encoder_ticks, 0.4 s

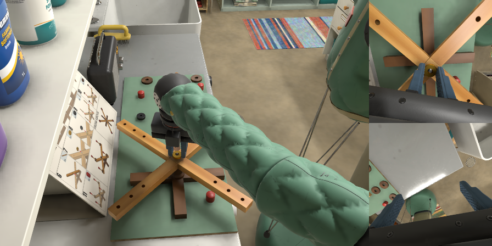R joints 110 59 -106 109 -80 88 -131, 733 -332 271, 0 0 -100, 0 -100 0, 110. L joints 104 80 -114 128 90 -74 -40, 563 404 118, 1 -13 -99, -100 -5 0, 23. Torso joints 700. Camera 399 1017 769, 17 -73 -66, -97 -24 1
3296,2714,846,3289,1134,3046,558,110,3234,2962,746,3506,3071,1206,1590,23,700

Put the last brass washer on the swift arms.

3296,2714,846,3289,1134,3046,558,110,3225,2960,744,3505,3064,1214,1591,0,701
